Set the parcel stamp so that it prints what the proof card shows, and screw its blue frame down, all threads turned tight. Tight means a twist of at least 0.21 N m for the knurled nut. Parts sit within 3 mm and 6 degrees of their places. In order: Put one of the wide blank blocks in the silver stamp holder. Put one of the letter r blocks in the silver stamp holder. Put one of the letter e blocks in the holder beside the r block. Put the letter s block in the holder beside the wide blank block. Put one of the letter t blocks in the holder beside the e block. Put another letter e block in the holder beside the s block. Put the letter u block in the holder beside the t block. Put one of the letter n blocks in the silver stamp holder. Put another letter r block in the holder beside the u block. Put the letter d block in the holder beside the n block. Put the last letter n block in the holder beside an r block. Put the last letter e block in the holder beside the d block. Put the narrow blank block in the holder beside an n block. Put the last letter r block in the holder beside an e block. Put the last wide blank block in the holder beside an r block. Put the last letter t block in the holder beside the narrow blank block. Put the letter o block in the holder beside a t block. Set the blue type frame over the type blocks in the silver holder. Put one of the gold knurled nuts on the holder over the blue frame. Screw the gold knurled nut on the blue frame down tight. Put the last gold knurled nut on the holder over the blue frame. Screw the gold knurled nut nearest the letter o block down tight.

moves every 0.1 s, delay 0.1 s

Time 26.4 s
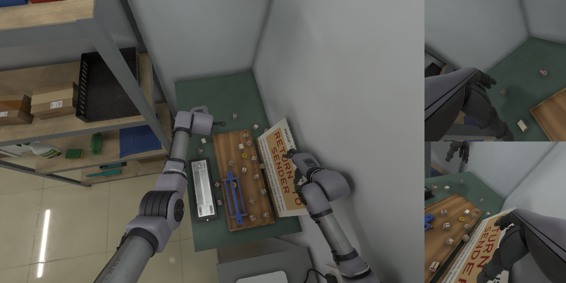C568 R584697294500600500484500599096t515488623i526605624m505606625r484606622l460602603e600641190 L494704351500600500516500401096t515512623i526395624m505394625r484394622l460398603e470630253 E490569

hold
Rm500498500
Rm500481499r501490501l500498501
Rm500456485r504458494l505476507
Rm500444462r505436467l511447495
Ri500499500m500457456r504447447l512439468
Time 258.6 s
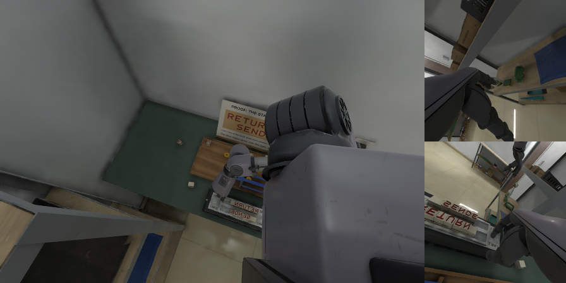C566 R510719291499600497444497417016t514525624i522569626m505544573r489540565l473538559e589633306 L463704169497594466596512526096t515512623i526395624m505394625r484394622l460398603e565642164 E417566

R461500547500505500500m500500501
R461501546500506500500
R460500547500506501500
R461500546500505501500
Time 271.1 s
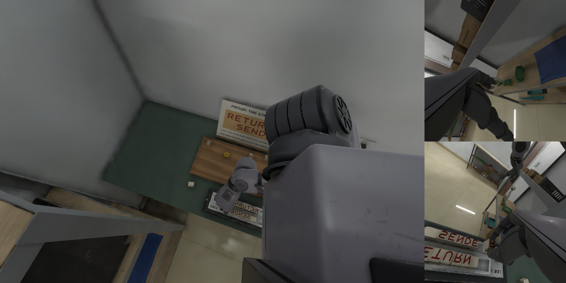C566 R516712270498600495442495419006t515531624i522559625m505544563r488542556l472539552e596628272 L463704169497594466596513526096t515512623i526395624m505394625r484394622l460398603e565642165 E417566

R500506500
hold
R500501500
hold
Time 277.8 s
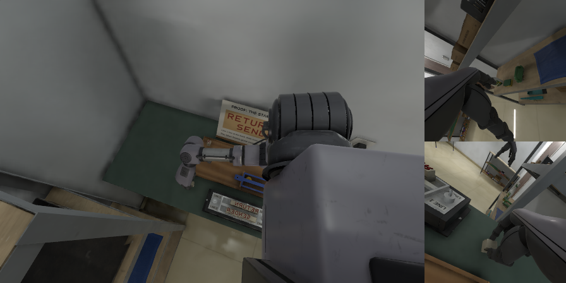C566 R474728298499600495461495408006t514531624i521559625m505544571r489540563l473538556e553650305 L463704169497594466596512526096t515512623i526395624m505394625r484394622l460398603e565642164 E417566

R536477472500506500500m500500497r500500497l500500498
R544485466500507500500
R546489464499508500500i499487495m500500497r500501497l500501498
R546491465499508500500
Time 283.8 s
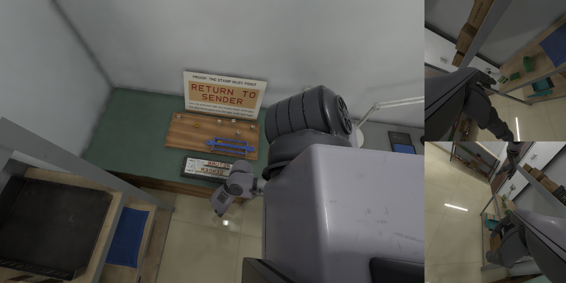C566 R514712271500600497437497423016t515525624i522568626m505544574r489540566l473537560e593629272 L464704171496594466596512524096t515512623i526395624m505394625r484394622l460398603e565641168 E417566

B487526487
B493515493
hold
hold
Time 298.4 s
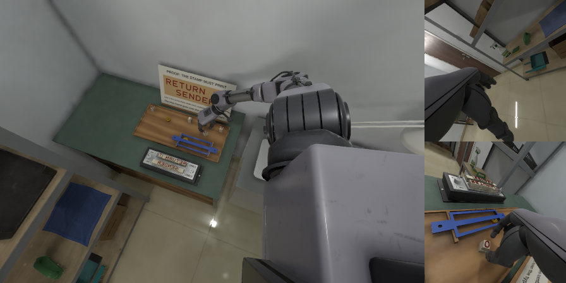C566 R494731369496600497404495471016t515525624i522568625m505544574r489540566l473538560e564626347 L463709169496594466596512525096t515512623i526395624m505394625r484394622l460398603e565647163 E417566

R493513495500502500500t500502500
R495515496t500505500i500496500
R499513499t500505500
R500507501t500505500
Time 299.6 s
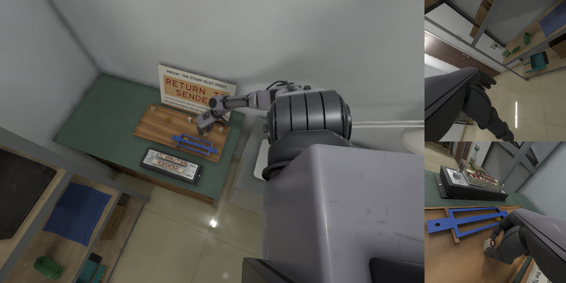C566 R492737368496600497404495473005t514533624i522561625m505544572r489540564l473538558e561632343 L463709168496594466596512525096t515512623i526395624m505394625r484394622l460398603e565647163 E417566

R491471495500497500500t503514496m500500497r500500497l500500498
R481466488500494500500m500500497l500500498
R466472479500490500500m500500497r500500497l500500498
R454483472500485500500m500500497r500501497l500500498
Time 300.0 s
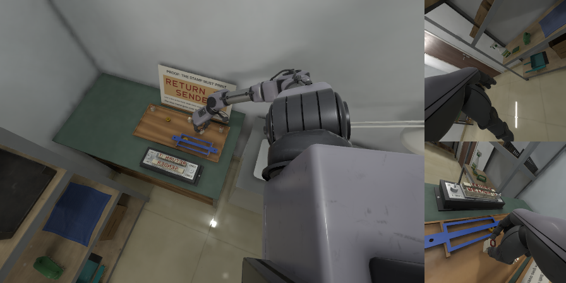C566 R484723364497600498406496465004t514533624i522561625m505544568r489540560l473538555e564625348 L463709169497594466596512525096t515512623i526395624m505394625r484394622l460398603e565647163 E417566

R445491467499483500500
R444493466500482500500m500500497r500501498l500501498
R445494467500482500500
R446494468500483500500m500501497r500501498l500501498
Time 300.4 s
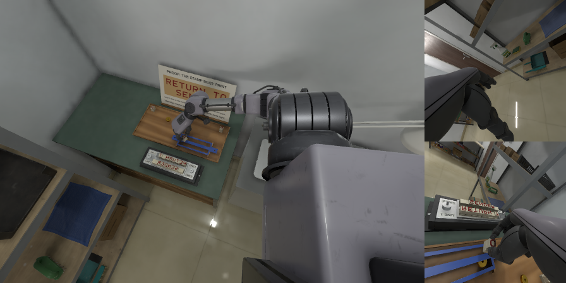C566 R461720349497600496419496442004t514533624i522561625m505544565r488541557l473539553e547640338 L463709169496594466596513525096t515512623i526395624m505394625r484394622l460398603e565647163 E417566

R446494468500483500500
R446494468500483500500
R453495472500485500500t504514496r500501499l500501499
R463497478500488500500
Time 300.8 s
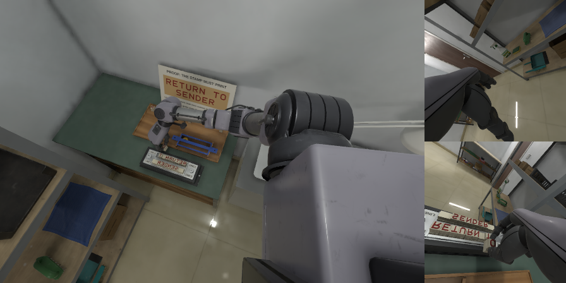C566 R440718338498600495434495425005t514533624i522561625m505545563r488542556l473539552e528646329 L463709169496594466596513525096t515512623i526395624m505394625r484394622l460398603e565647163 E417566

R480503487500493500500
R493508495
R500507499
R500503500
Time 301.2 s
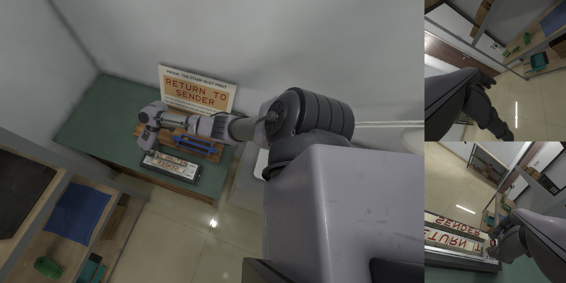C566 R433720333499600495441495420005t515533624i522561625m505545563r488543555l472540551e513646322 L463709169496594466596512525096t515512623i526395624m505394625r484394622l460398603e565647163 E417566

hold
hold
hold
R500505501501501499500
R501510502502502499500
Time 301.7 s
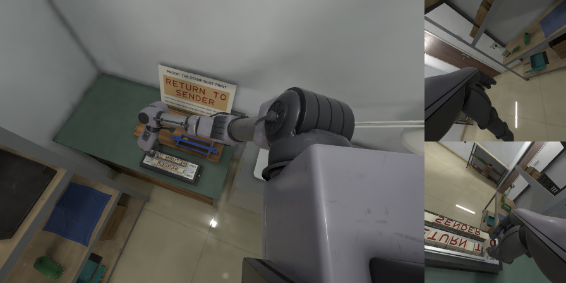C566 R433720333499600496440496420005t515533624i522561625m505545563r488543555l472540551e513646322 L463709169496594466596512525096t515512623i526395624m505394625r484394622l460398603e565647163 E417566

R501510501
R502509500501501500500
R500508499
R500507499
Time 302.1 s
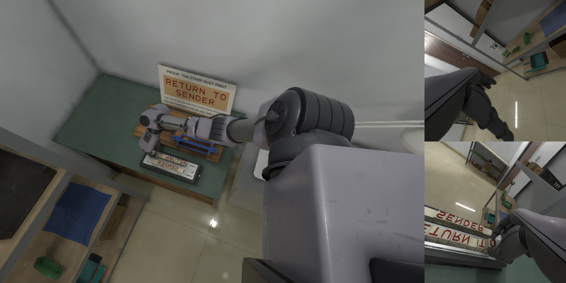C566 R433725333499600498439498421005t515533624i522561625m505545563r488543555l472540551e511646321 L463709169496594466596512525096t515512623i526395624m505394625r484394622l460398603e565647163 E417566

R500507500
R500507501
R500505501
R500504501
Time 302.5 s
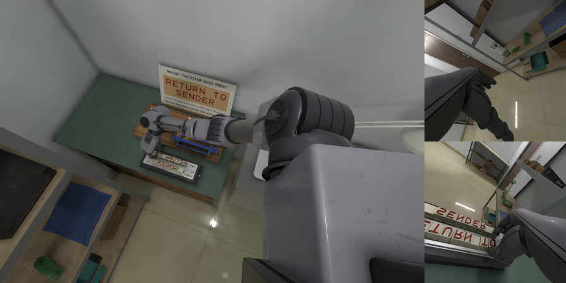C566 R433728333499600498439498421005t515533624i522561625m505545563r488543555l472540551e509646320 L463709169496594466596512525096t515512623i526395624m505394625r484394622l460398603e565647163 E417566

hold
R500501500
hold
hold
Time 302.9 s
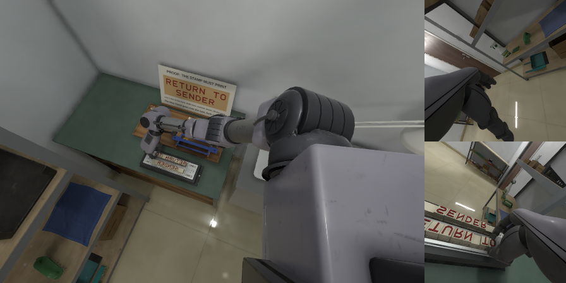C566 R433728333499600498439498421005t515534624i522561625m505545563r488543555l472540551e509646320 L463709169496594466596512525096t515512623i526395624m505394625r484394622l460398603e565647163 E417566

R501500501t502510497i499490497
R501500502t501504499i500497499
Rt500499500i500501500
hold
Rt500498500
Ri500500499
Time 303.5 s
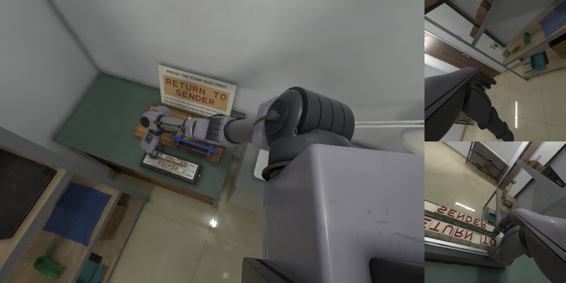C566 R433728334499600497439498421007t514533624i522564625m505545563r488543555l472540551e509645320 L463709169496594466596512525096t515512623i526395624m505394625r484394622l460398603e565647163 E417566

Rt500498500i500501500
Rt500498500i500501500
hold
hold
hold
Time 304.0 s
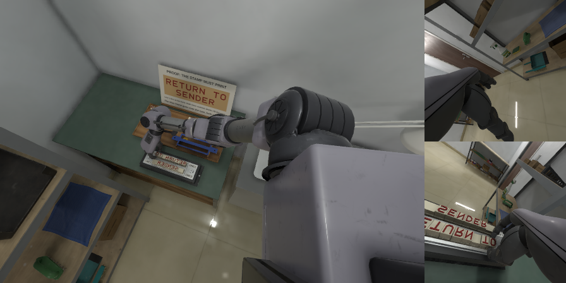C566 R433728334499600498439498421010t514530624i522565625m505545563r488543555l472540551e509645320 L463709169496594466596512525096t515512623i526395624m505394625r484394622l460398603e565647163 E417566

R500498500
R500489500
R500479499t500499500i500501500
R500475499t500495500i500503500m500499504r500498504l500499503
R500476498m500498507r500499505l500499504
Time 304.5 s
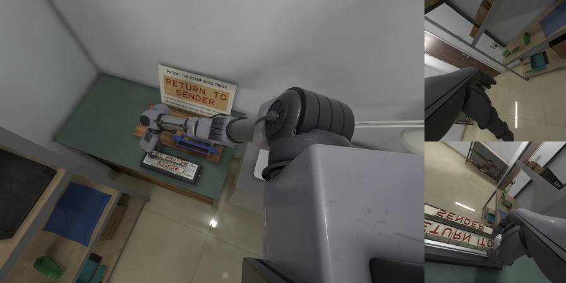C566 R433723334499600498439498421010t514530624i522565625m505545563r488543555l472540551e512646321 L463709169496594466596512525096t515512623i526395624m505394625r484394622l460398603e565647163 E417566

R500485499m500498508r500499505l500499504
Rt501498500m500500506r500499506l500499505
R500500500499500500500m500501505r500499505l500499504
R499500500r500499505l500499504
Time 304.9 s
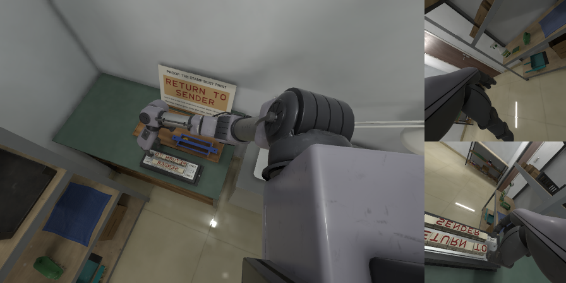C566 R433717333499600498439498421015t514525624i522568625m505543571r488541561l473538556e516647323 L463709169496594466596512525096t515512623i526395624m505394625r484394622l460398603e565647163 E417566

hold
hold
Rt500496501i500505501m500500504
Rt499485502i502517503m500503522
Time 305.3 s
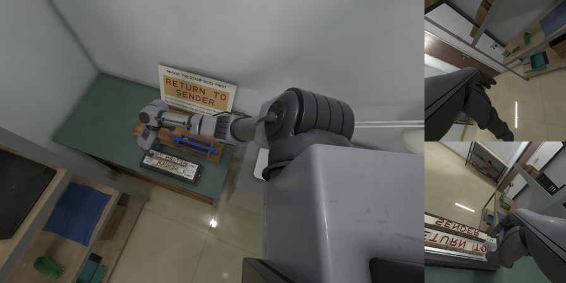C566 R433717333499600497439497421017t515525624i522568625m505544574r489540566l473538559e516647323 L463709169496594466596512525096t515512623i526395624m505394625r484394622l460398603e565647163 E417566

Rt500473501i503530501m500524543
Rt500468498i503530498m500549545
Rt500476497i502521496m500558529
Rt500487497m500538509
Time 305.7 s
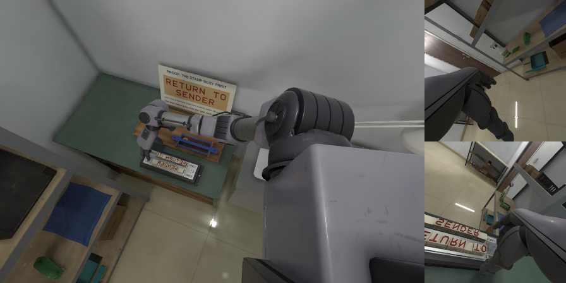C566 R433717333499600497439497421077t515496625i525599626m505575622r489540566l473538559e516647323 L463709169496594466596512525096t515512623i526395624m505394625r484394622l460398603e565647163 E417566

Rm500521501
hold
hold
R503496501t500507501i499494501m500494499
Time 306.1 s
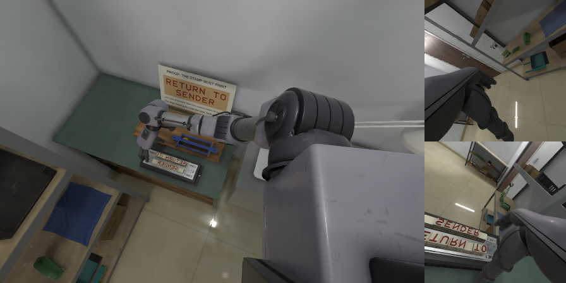C566 R433717333499600497439497421096t515488623i526606624m505606626r489540566l473538559e516647323 L463709169496594466596512525096t515512623i526395624m505394625r484394622l460398603e565647163 E417566

R509493504500498500500t500509501i499493501m500490499
R521497509500495500500t500509501i499493501m500489500
R534504514501493500500t500506500i500495500m500496500
R545509518501491500500t500502500i500499500
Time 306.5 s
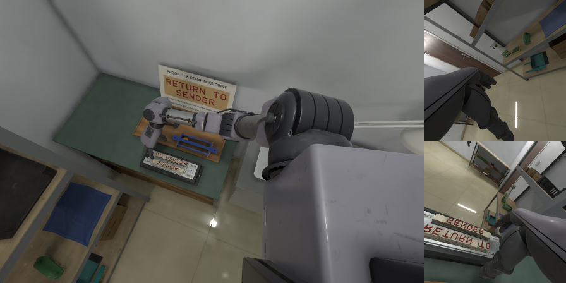C566 R439716336499600497442497418085t515497624i525598626m505596625r489540566l473538559e520646326 L463709169496594466596512525096t515512623i526395624m505394625r484394622l460398603e565647163 E417566

R552511521500489500500t500507501i500497500m500497500r500500499l500500499
R553511522500489500500t500501500m500498500r500499500l500500501
R553511522501489500500m500499500r500499500l500500501
R551513520501490499500t500497500r500500501l500500501
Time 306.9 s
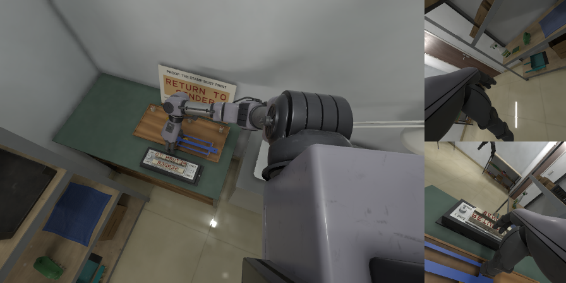C566 R465721346499600499458499409079t515501624i525595626m505594625r489539566l473538560e538641337 L463709169497594467596512525096t515512623i526395624m505394625r484394622l460398603e565647163 E417566

R542515517500492499500
R528522512500494500500t500499500r500501500
R514527506
R505522501500499500500
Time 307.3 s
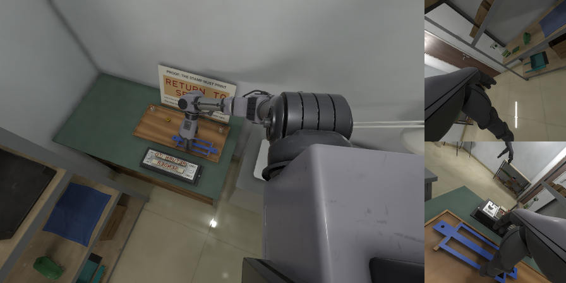C566 R478728351499600499466499406081t515499625i525594626m505594625r489540566l473538560e542640339 L463709169497594466596512525096t515512623i526395624m505394625r484394622l460398603e565647163 E417566

R501514500
R500507501
hold
hold
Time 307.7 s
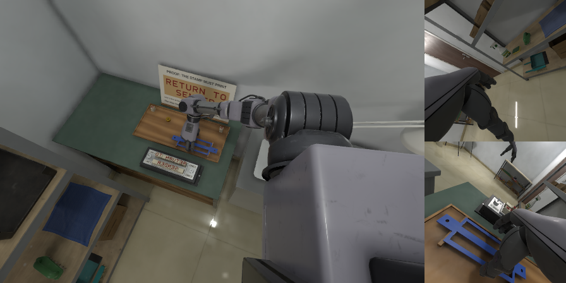C566 R478734351499600499467499406081t515499624i525594626m505594625r489540566l473538560e538642336 L463709169496594466596512525096t515512623i526395624m505394625r484394622l460398603e565647163 E417566

hold
hold
R499507499
R498514499t500502500i500499500m500498500
R497516499t500505500i500496500m500495500
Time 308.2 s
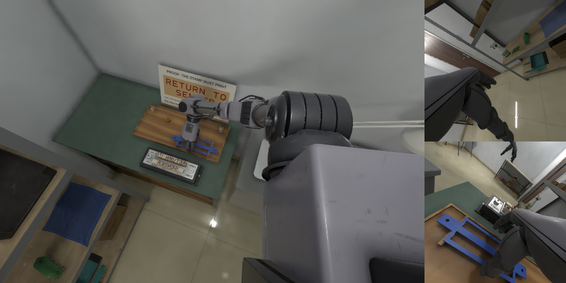C566 R478736351499600499466499406081t515499624i525594626m505594625r489540566l473538560e534643335 L463709169496594466596512525096t515512623i526395624m505394625r484394622l460398603e565647163 E417566

R499513500t500505500m500495500
R500507500t500505500i500496500m500495500
Rt500499500i500496500m500495500
Ri500496500m500495500
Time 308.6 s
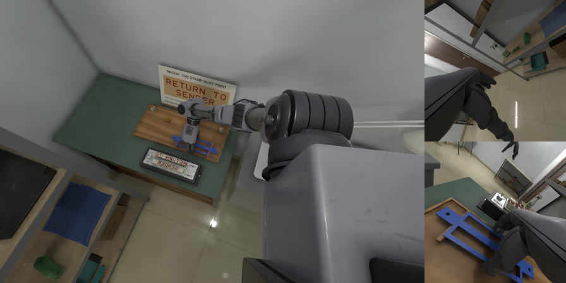C566 R478740351499600499466499406072t515504624i524591626m505590625r489540566l473538560e530644333 L463709169496594466596512525096t515512623i526395624m505394625r484394622l460398603e565647163 E417566

Ri500496500m500501500
Ri500496500m500502500
Ri500495500
R500499500t500505500i500499500m500497500l500500499
R500492501t500513501i500497500m500493500r500500498l500500498
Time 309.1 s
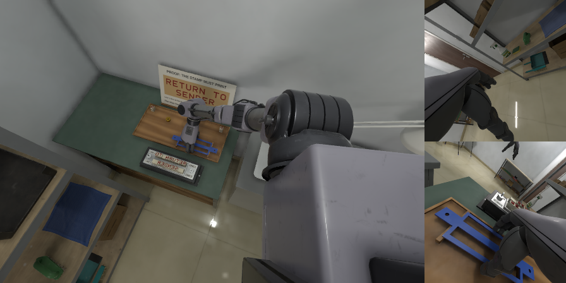C566 R478740351499600499466499406072t515501624i524585625m505589625r489540566l473538560e530644333 L463709169496594466596512525096t515512623i526395624m505394625r484394622l460398603e565647163 E417566

R500483501t501520500i500494500m500490499r500500497l500500497
R500471500i499491500
R498461497i499490500m500491499r500500497l500500497
R491461490r500500497
